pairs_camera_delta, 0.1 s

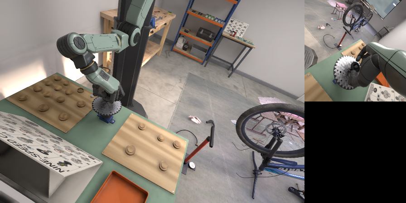R -207 -12 655, -26 69 68, 96 24 13, 24, tips 22 26 129, 23 86 131, 8 52 89, -13 48 79. Base. Camera 637, 26 -68 -68

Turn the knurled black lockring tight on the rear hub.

position x=+0 y=+0 z=+0 rotation rx=+0.1 ry=+0.1 rz=+0.1 grip=-7 thumb thumb_x=+0 thumb_y=+5 thumb_z=+0 index index_x=+0 index_y=-5 index_z=+0 middle middle_x=+0 middle_y=+0 middle_z=-1 ring ring_x=+0 ring_y=+0 ring_z=+0 | base forward=+0 left=+0 turn_left=+0.0
